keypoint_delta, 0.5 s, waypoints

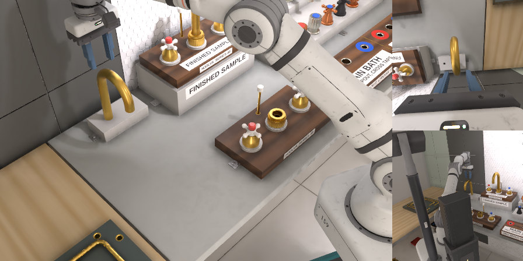R -240 641 870, 1 100 0, -72 0 -69, 41. Base. Camera 894, -2 71 70, 100 3 0

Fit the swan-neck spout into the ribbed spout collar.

R507555500500499501500499501 B500500500
